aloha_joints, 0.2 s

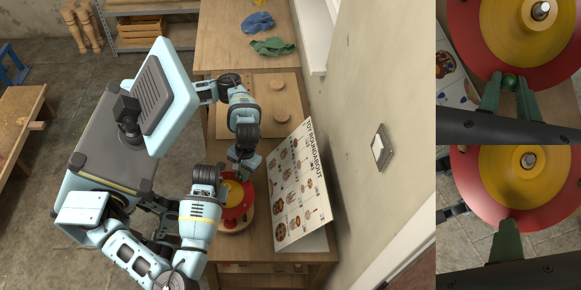R joints 131 36 -78 124 105 -95 5, 391 -104 188, -1 10 -99, 100 -9 -2, 0. L joints 125 21 -77 98 100 -96 -40, 477 29 171, -8 -15 -99, -88 47 0, 21. Torso joints 314. Base. Camera 549 -625 1190, -14 61 -78, 99 14 -6
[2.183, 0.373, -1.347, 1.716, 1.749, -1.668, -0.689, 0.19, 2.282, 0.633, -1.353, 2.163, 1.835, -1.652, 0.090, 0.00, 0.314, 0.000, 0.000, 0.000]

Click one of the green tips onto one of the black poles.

[2.183, 0.411, -1.345, 1.797, 1.738, -1.646, -0.485, 0.00, 2.304, 0.626, -1.333, 2.144, 1.865, -1.673, 0.087, 0.00, 0.314, 0.000, 0.000, 0.000]
